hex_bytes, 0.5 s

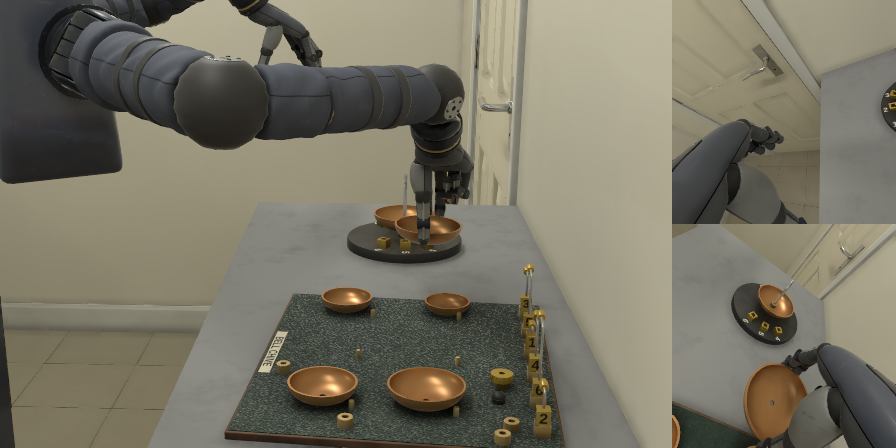R 128 380 1273, 0 100 0, 22 0 97, 84, tips 15 -1 125, 24 100 126, 7 97 125, -10 43 56, -22 42 51. L -85 244 1725, 0 100 0, -88 0 -47, 96, tips 15 12 123, 21 -106 124, 4 -106 125, -13 -107 122, -28 -104 102. Base. Camera 491, 0 29 96, 100 0 0

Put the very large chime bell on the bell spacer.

97FD1766B800800800475800800800800800800800800800800800800800800800800800800800800800000800800800800800800800800800800800800800800800800800800
